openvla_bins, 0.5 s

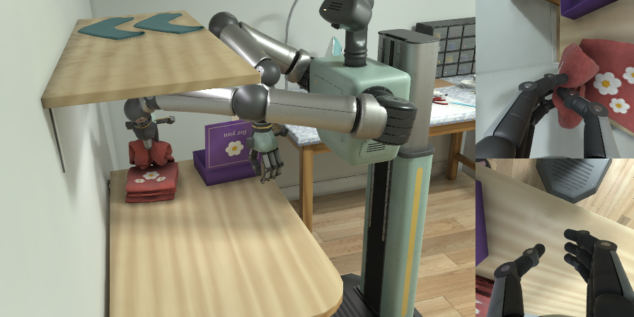R 79 46 1466, 5 91 42, 63 30 -72, 30, tips 0 -25 145, 23 23 147, 0 23 146, -23 22 147. L -292 -71 1575, -4 29 96, 11 95 -29, 1, tips 0 12 142, 23 10 142, 0 -6 148, -23 4 144. Base. Camera 750, -5 -91 -41

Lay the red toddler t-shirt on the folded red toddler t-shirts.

128 128 128 128 128 128 62 128 128 128 128 128 128 128 128 128 128 128 128 129 140 125 119 129 128 0 128 128 128 128 128 128 128 128 128 128 128 128 128 128 128
